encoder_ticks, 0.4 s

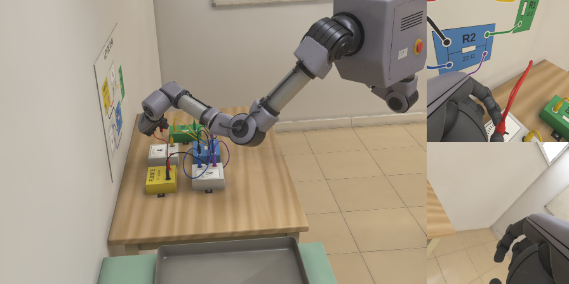R joints 1 13 131 0 -83 14, 470 -340 210, 21 -8 -97, 96 -16 22, 10, tips 16 28 109, 22 64 110, 5 43 74, -11 40 66, -27 37 60. L joints 25 32 81 55 -66 31, 620 398 157, 12 -67 -73, -93 -34 15, 0, tips 14 -35 108, 22 -55 110, 5 -45 63, -12 -43 56, -28 -40 51. Torso joints 599. Base. Camera -818 1460 918, 67 -61 -42, -69 -72 -6
2056,2201,3534,2046,1103,2212,10,16,28,109,22,64,110,5,43,74,-11,40,66,-27,37,60,2331,2407,2965,2670,1294,2400,0,14,-35,108,22,-55,110,5,-45,63,-12,-43,56,-28,-40,51,599,0,0,2048

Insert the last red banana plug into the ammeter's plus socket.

2056,2201,3534,2046,1103,2212,11,16,28,108,23,64,110,5,43,74,-11,40,66,-27,37,59,2346,2400,2927,2680,1314,2370,0,17,-47,102,21,-43,102,5,-45,63,-12,-43,56,-27,-40,51,599,0,0,2048
